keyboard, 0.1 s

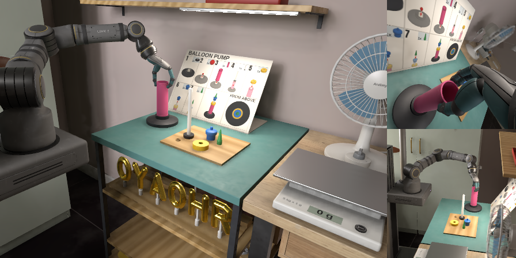R -107 261 1083, -2 100 1, 98 2 -22, 39, tips 11 12 104, 18 63 105, 3 63 105. Base. Camera 1300, 2 38 93, 100 -5 0

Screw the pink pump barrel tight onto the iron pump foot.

> s1 e12 x15
